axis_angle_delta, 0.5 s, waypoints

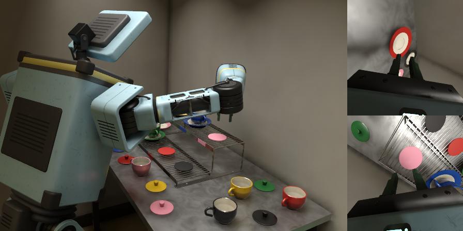R 547 -391 228, 0 0 -100, -36 93 0, 40. L 598 285 113, 74 25 -62, 59 20 78, 23. Base. Camera -662 -858 666, 81 49 -32, 53 -85 3

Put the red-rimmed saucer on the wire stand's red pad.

right position: -5.2 -13.7 -4.6; rotation: -0.07 0.45 -0.89 0.8
left position: -1.8 0.4 -3.2; rotation: 0.02 0.00 -1.00 3.4
base: 0.0 0.0 0.0
